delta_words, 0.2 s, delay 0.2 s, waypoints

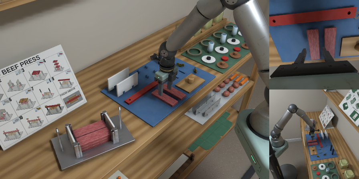R 137 826 1008, 0 100 0, 70 0 71, 55. Base. Camera 892, -1 63 78, 100 1 0

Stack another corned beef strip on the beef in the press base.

R down 25 tipaway 0 B500500501
